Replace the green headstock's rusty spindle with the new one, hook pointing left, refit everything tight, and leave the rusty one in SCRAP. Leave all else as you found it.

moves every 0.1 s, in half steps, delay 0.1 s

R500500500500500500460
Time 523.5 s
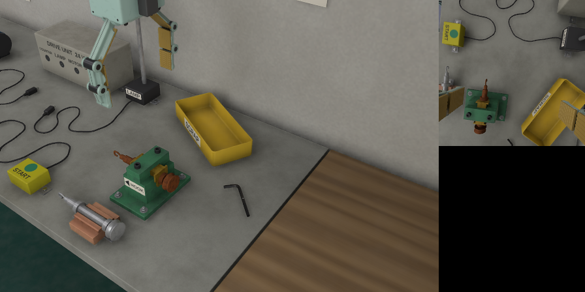C539 R460623449500600500558500581176e379455428

R504502498500502500460
R510506493500504500460
R523512483500508500460
R537520475500514500460
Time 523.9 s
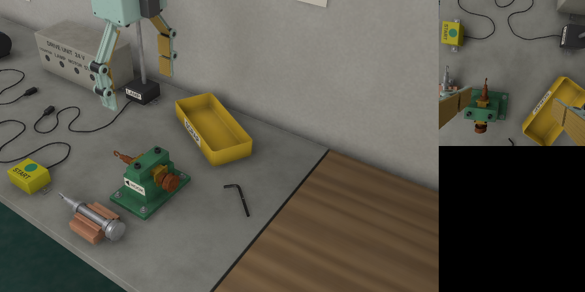C539 R461624448500600500560500580147e380456428

R552528465500520500460
R565536454500526500460
R573540448501530498460
R577542446500530497460
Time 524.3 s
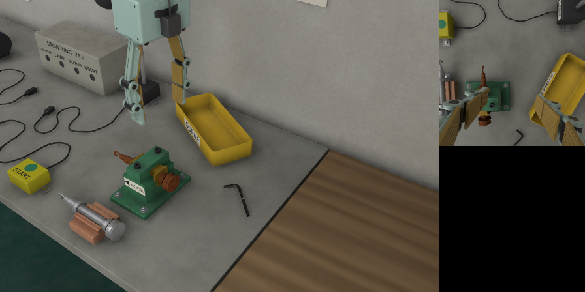C539 R473630440499600500572501569090e388463424

R578542444500530497460
R581542444500532497460
R582544442498532496466
R581542444498530496500
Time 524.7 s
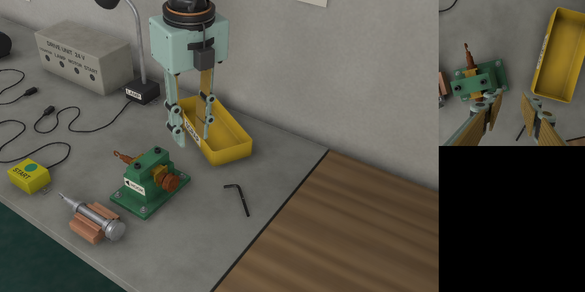C539 R490639429498600501586502551032e401477417

R580544445499530494500
R578544444499530494500
R571546451499528494500
R560548458498524496500
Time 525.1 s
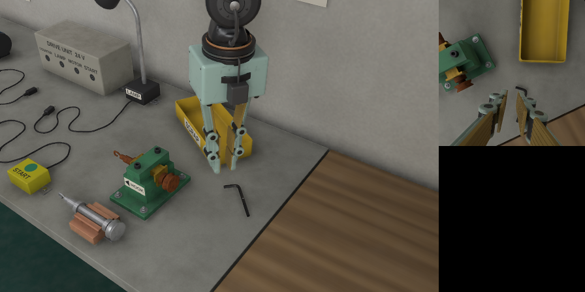C539 R506648417498600501595502531020e412492410

R544548468498518496500
R533544480499512494500
R519532489
R508522496498502496500
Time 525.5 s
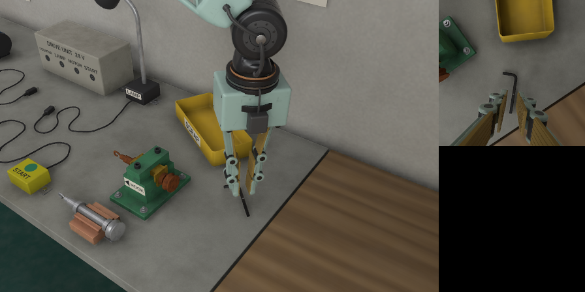C539 R515658411498600501598502519020e419506406

R500514500
R500506500
R500500500500500497500
hold
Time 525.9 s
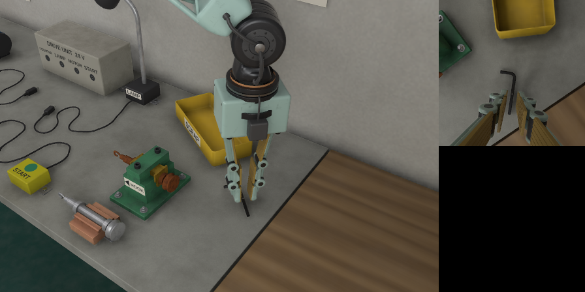C539 R516660411499600500598501519020e420508406

hold
R500504500
R500508500
R499514502
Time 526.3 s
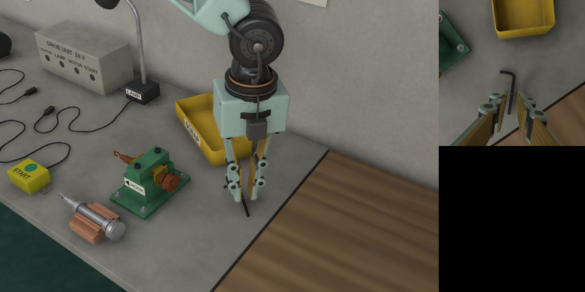C539 R516661411500600500598500519020e419507406

R499520502
R499520502
R500516500
R500510500
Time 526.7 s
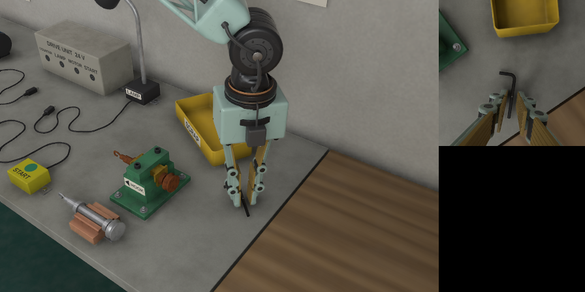C539 R515664411500600500598500519020e420510406

R500506500
R500506500
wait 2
R500506500500500500490
R500506500500500500490
R500506500500500500490
hold
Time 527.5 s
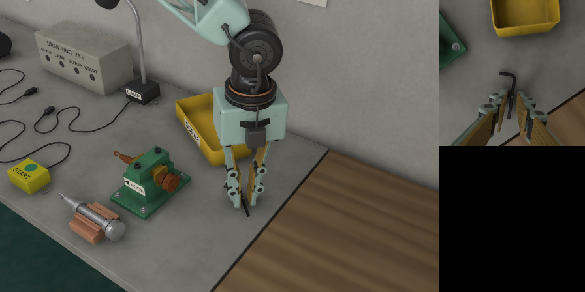C539 R515665411500600500598500519016e421510406

R498504499500500500490
hold
hold
hold
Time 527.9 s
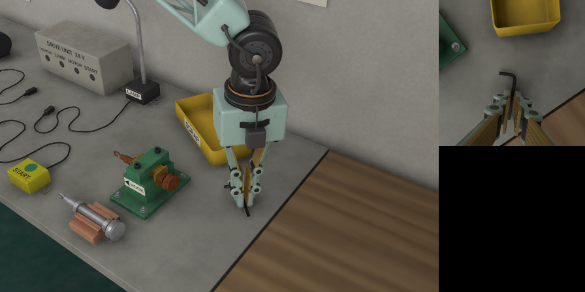C539 R515665411500600500598500519005e421510406

hold
hold
hold
hold
R500492500
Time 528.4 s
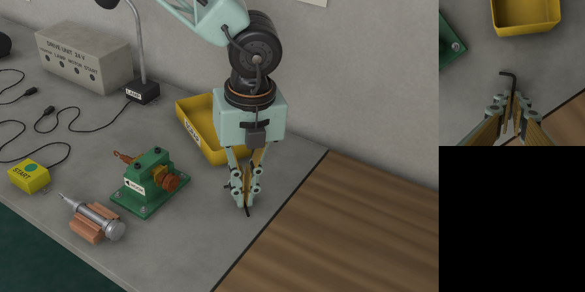C539 R515665411500600500598500519005e421510406

R500480500
R500454500
R497436500500502500500
R485422503500508500500
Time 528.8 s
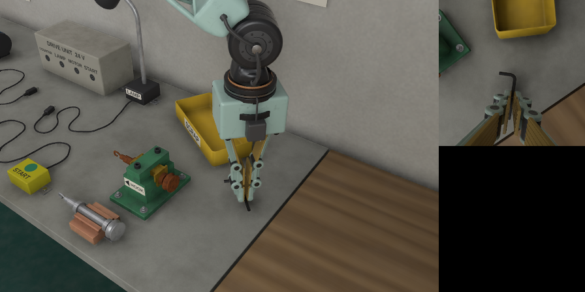C539 R515659411501600500598499519005e419507406

R470420507499514502500
R443420512500526503500
R419428516500538503500
R403446519500546503500
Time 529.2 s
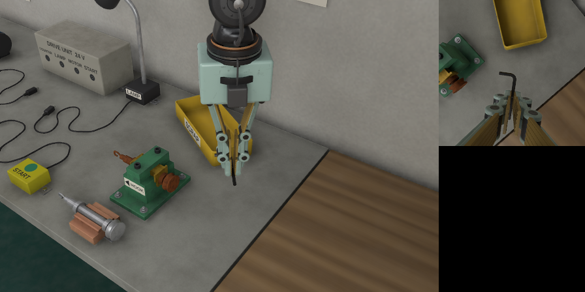C539 R507643413502600500600498504005e411492407

R399466520501548506500
R397486522501548506500
R399496520501548506500
R400500519501546506500
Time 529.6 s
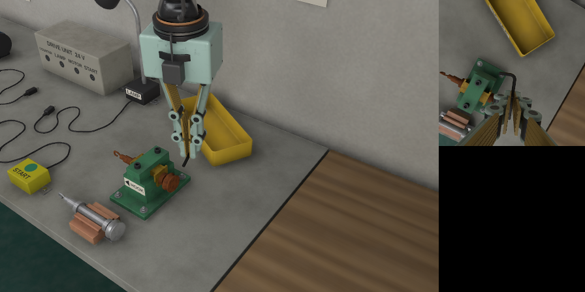C539 R485636417503600500595497469005e399473409

R408502518501544506500
R431508515501534506500
R456514509501522506500
R480524503
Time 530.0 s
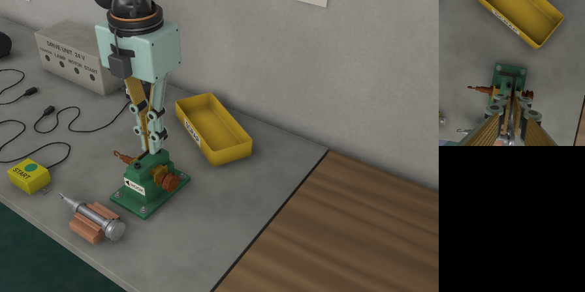C539 R468637420502600500583498444005e390463412

R494524501
R500518500
R500510500
hold
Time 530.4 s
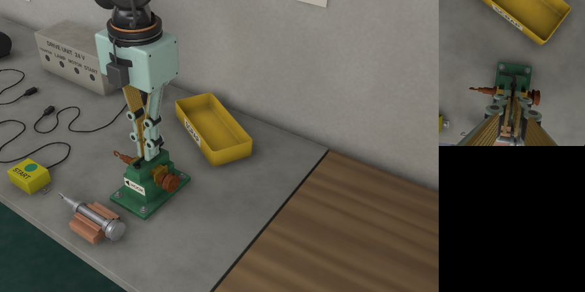C539 R467641420500600500581500442005e392466412

hold
hold
R500500500500500500510
R500500500500500500505
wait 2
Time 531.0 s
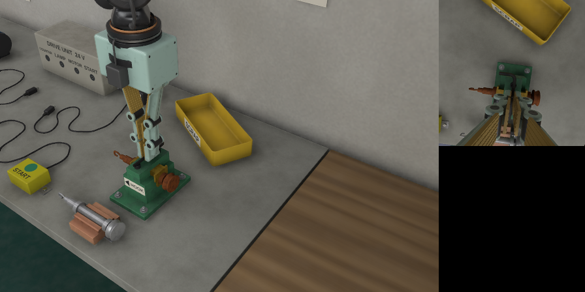C539 R467642420500600500581500442005e392466412

hold
R500502500
R500504500
R500506500
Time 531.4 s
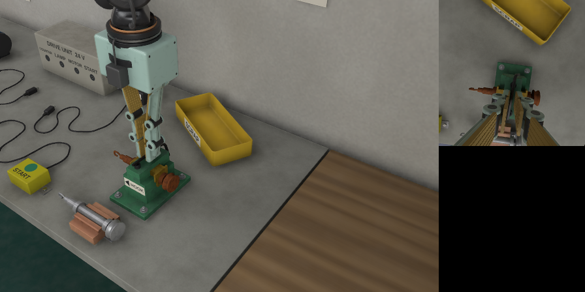C539 R467642420500600500581500442011e392466412

R500504500500500500489
hold
hold
hold
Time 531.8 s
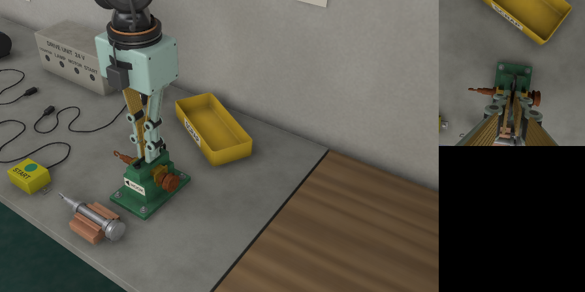C539 R467642420500600500581500442005e393466412

hold
hold
hold
hold
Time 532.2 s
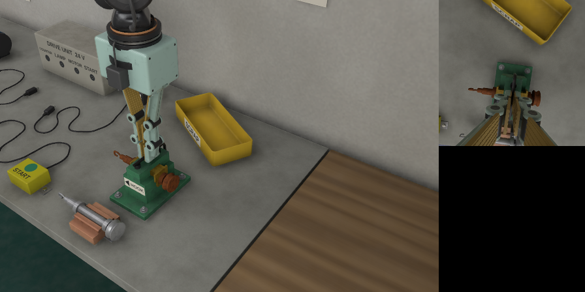C539 R467642420500600500581500442003e393466412

R500492500
R500482500
R500468500
R500462500
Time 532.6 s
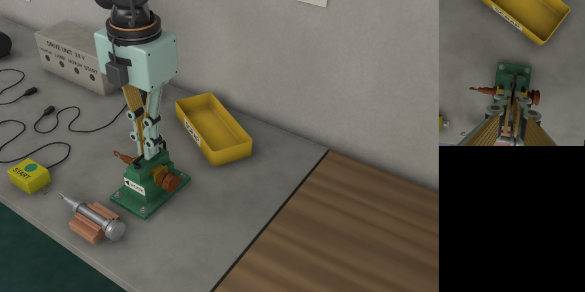C539 R467640420500600500581500442003e392465412

R500466500
R498476499
R491488485499498504500
R479496469498494506500
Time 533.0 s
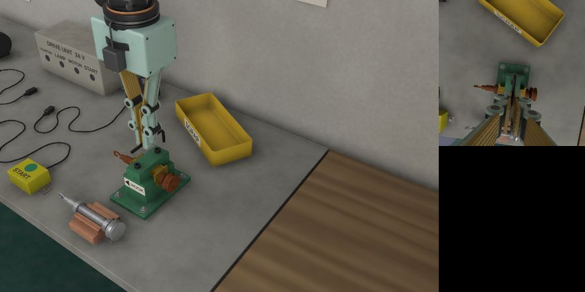C539 R466633420500600500581500442003e388461412

R464500445495490509500
R454500429495488514500
R460500437495488514500
R474502455494492511500
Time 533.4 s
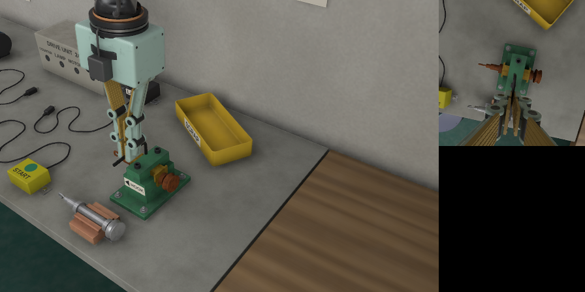C539 R459633408494600497585504448003e387460407

R486500479
R495500494
hold
hold
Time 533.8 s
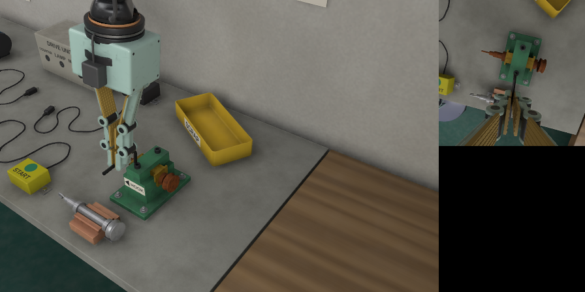C539 R456633404490599495587506450003e387460404

R501504498
R501508498
R500508500
R499504502500502500500
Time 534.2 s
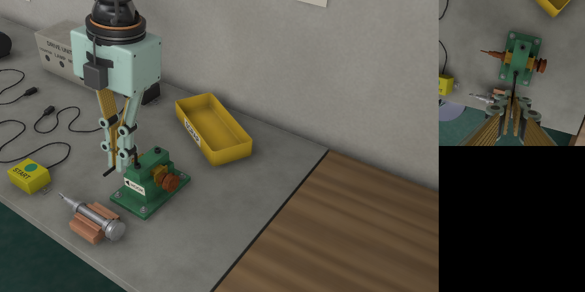C539 R456634404490599495587506450003e388460405

R498504503500508500500
R496504505500516500500
R495504506500520500500
R495506506501522498500
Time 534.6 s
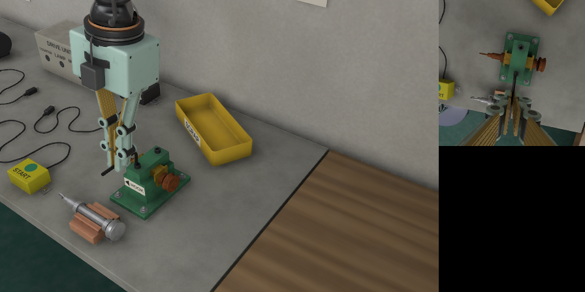C539 R456634404490599496582506444003e388460404

R494508505504522498500
R493508502506518495500
R498510499506502495500
R500510493506488495500
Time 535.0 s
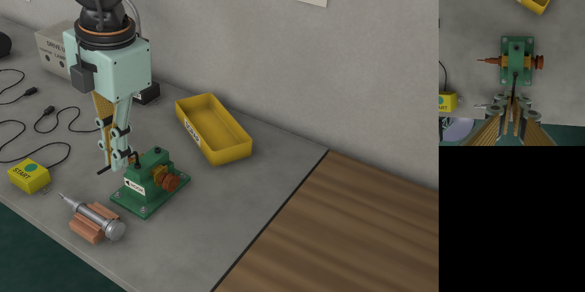C539 R454635405494600501574505433003e386459402

R502508494503488500500
hold
hold
hold
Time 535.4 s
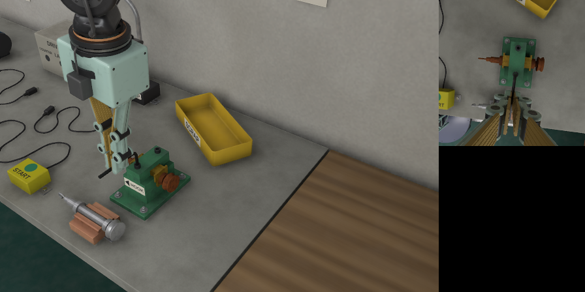C539 R455635404495600504579506439003e386458400

R503502500496492502500
R508498499491484505500
R510494500488480509500
R508492499490482507500
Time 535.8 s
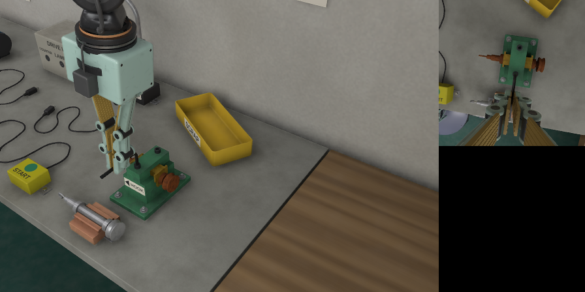C539 R456635404492600500583506444003e387459401

R506498499493488502500
R502502501497496500500
R498504503500508500500
R495502504500516500500
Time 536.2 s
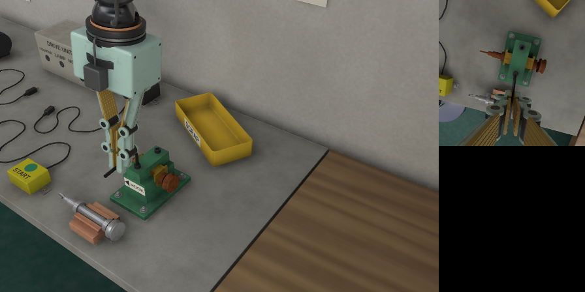C539 R457635404490599495586506449003e388461404

R496502505500520500500
R495502506500522500500
R494504505505522496500
R493506502509518492500
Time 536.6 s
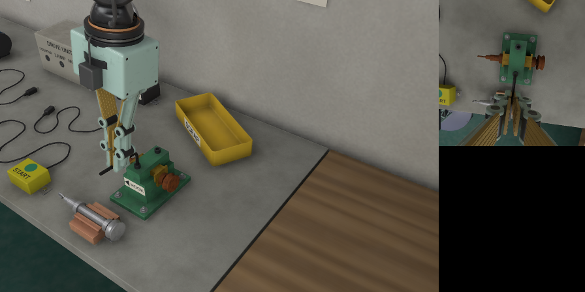C539 R455635405490599497578506437003e388460404

R500506497510502493500
R505504494504488498500
R505502496500488500500
hold
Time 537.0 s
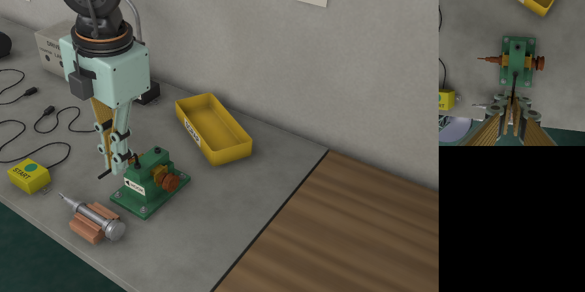C539 R455636404494600503578507438003e387459401

hold
hold
R502500501500500503500
R502500501499496502500
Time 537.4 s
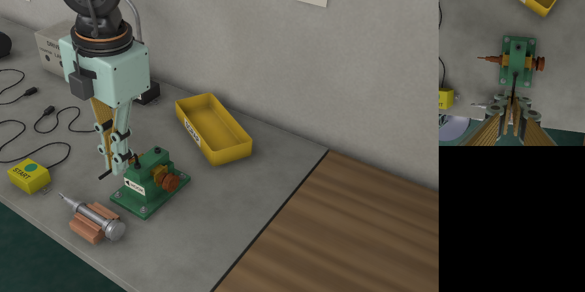C539 R455636404495600502579506439003e387459401

R507502498499480502500
R512500494500464500500
R516502492500454500500
R516502492500454497510
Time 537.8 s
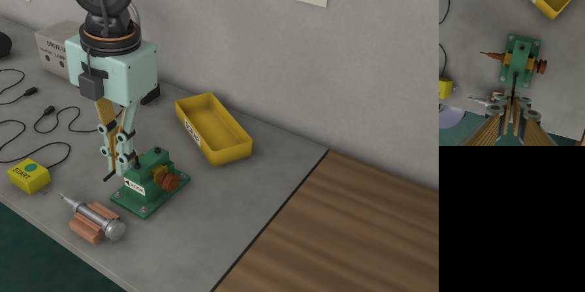C539 R457636403492600501588507453003e388460401

R511502496500470497508
hold
hold
R500498500
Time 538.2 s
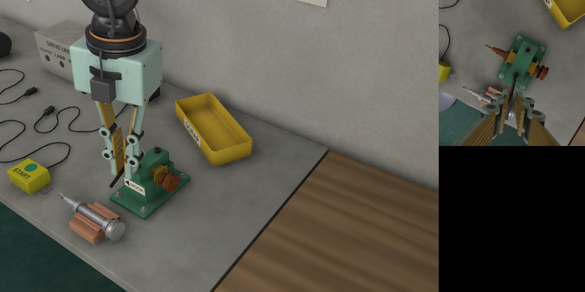C539 R458637402493600500595507470014e389461401

R500492500
R500486500
R500480500
R499478502498500499486
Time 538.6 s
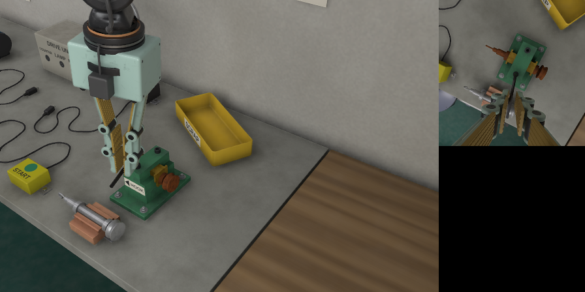C539 R458634402493600500595506469014e388460401

R490484510
R480494523500500497500
R469500537502500494500
R459500547502500491500
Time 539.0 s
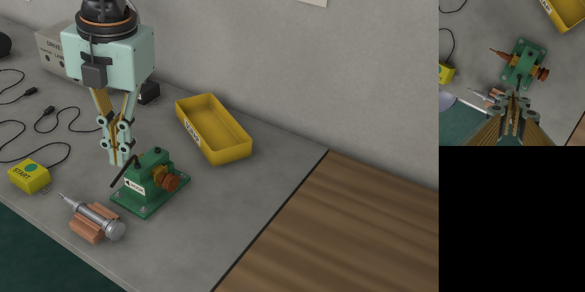C539 R456632405495600499595504469000e385457403

R463498542500500493500
R474500528501498496500
R489512504501492498500
R499520484502484501500
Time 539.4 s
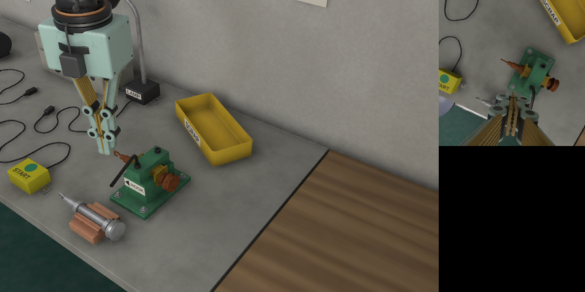C539 R449632413501600499596499471000e379452408

R508526470502480501500
R515524464502478501500
R540514455500478500500
R568504451500480500500
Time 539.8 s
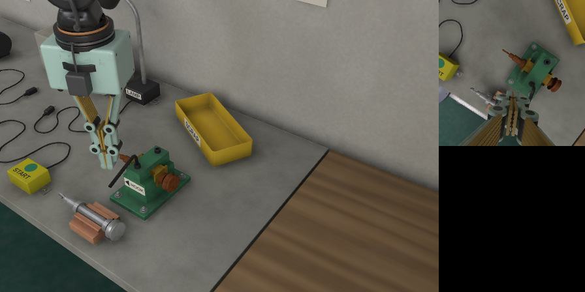C539 R451637407500600500599500485000e383455404

R585500472500480500500
R592502505498478499500
R579502545498478499500
R558500572497480498500
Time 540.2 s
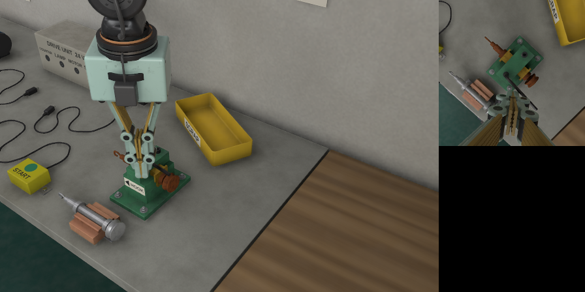C539 R469637403499600501600501501000e391463401

R521500587498480496500
R487500593499480494500
R449500577501478496500
R426498554502478497500
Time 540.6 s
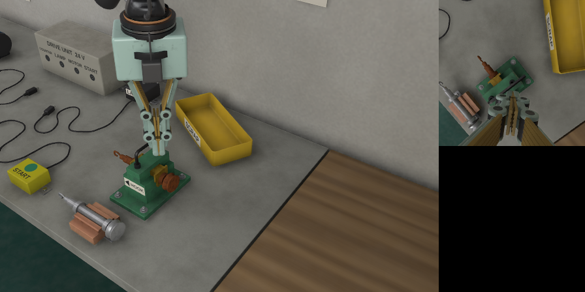C539 R471637421500600499599501516000e393466411

R412498516503480500500
R409498483502480501500
R426500446502478501500
R450498421502478504500
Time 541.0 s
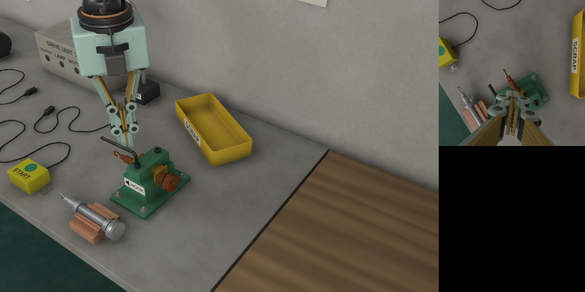C539 R454637423502600499595499531000e385458415

R489500409502480504500
R525500411499480504500
R556500430499480504500
R581502456498480503500
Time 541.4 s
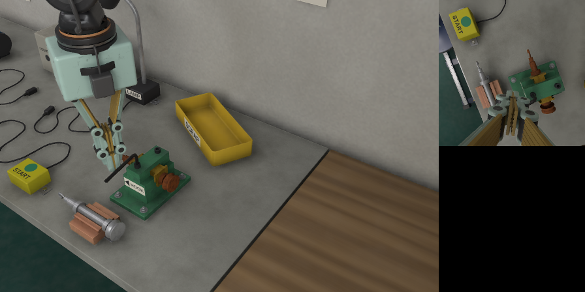C539 R453637405501600501589499546000e383456404

R590502494497480500500
R586500529497480498500
R565500563497478498500
R538502585498478496500
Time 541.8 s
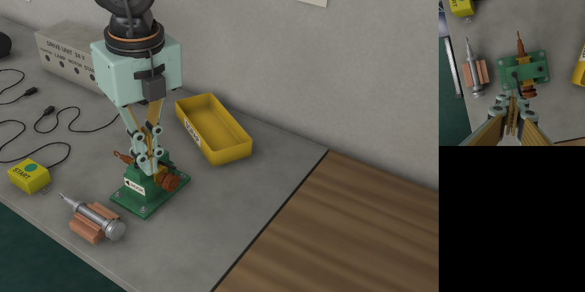C539 R471637405499600501581501559000e392464402

R499502593498480496500
R465500584501480496500
R434498560502480497500
R413498531501478498500
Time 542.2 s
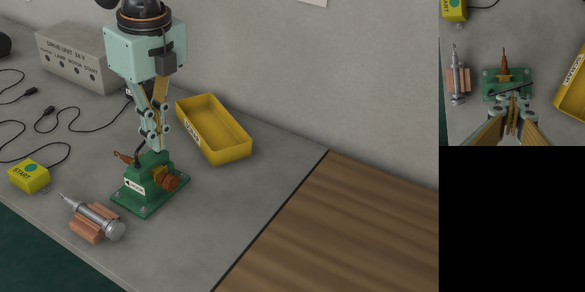C539 R469637423500600499571501571000e392466413

R408498492503478500500
R418500459502480501500
R443500426502480504500
R474500412502480504500
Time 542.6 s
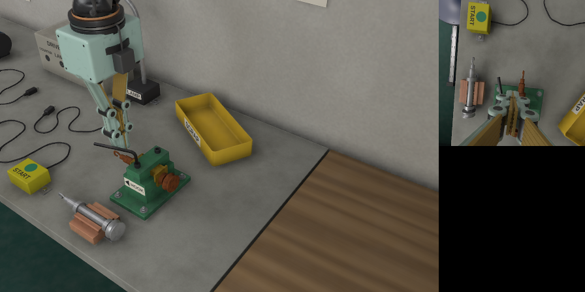C539 R451637420502600500559499581000e383456414

R514500410499480504500
R546500420499480504500
R575502449498478503500
R590502478499478502500
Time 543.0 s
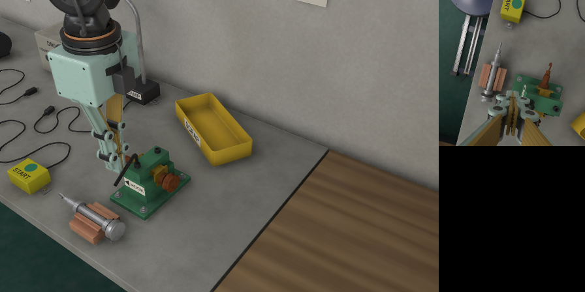C539 R456637403500600501545499589000e384457402

R588500520498480499500
R577502551497480498500
R546500578497480498500
R516500591498480496500
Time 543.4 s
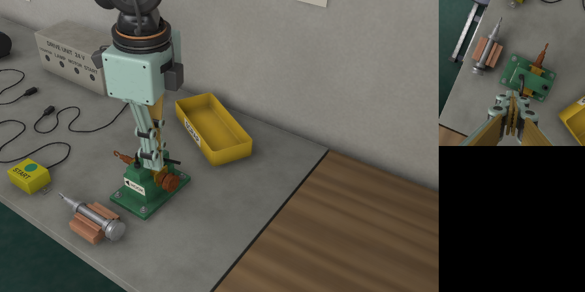C539 R473637408498600501531500595000e393465403

R476500587499480494500
R444500573501478496500
R418498541501478498500
R410498509503480500500
